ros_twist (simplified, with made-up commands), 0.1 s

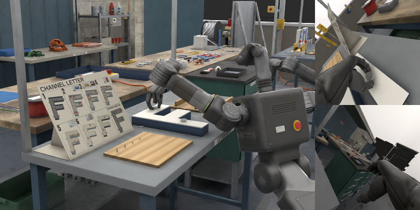R 480 -396 160, 60 -23 -77, 72 -26 64, 86, tips 15 -4 124, 21 98 125, 4 97 125, -13 98 122, -27 94 107. L 536 322 46, 0 0 -100, 14 -99 0, 30, tips 15 -24 124, 24 -69 125, 6 -69 125, -10 -42 63, -22 -41 57. Base. Camera -1150 1290 566, 84 -49 -25, -50 -86 1

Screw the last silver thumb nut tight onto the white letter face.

right_twist: {linear: {x: 0.000, y: 0.000, z: 0.000}, angular: {x: 0.00, y: 0.00, z: 0.00}}
right_gripper: {position: 0.086}
right_thumb: {thumb_x: 0.000, thumb_y: 0.000, thumb_z: 0.000}
right_index: {index_x: 0.000, index_y: 0.000, index_z: 0.000}
right_middle: {middle_x: 0.000, middle_y: 0.000, middle_z: 0.000}
right_ring: {ring_x: 0.000, ring_y: 0.000, ring_z: 0.000}
right_little: {little_x: 0.000, little_y: 0.000, little_z: 0.000}
left_twist: {linear: {x: -0.003, y: -0.004, z: 0.000}, angular: {x: 0.00, y: 0.01, z: 2.22}}
left_gripper: {position: 0.030}
left_thumb: {thumb_x: 0.000, thumb_y: 0.000, thumb_z: 0.000}
left_index: {index_x: 0.000, index_y: 0.000, index_z: 0.000}
left_middle: {middle_x: 0.000, middle_y: 0.000, middle_z: 0.000}
left_ring: {ring_x: 0.000, ring_y: 0.000, ring_z: 0.000}
left_little: {little_x: 0.000, little_y: 0.000, little_z: 0.000}
cmd_vel: {linear: {x: 0.000, y: 0.000}, angular: {z: 0.00}}
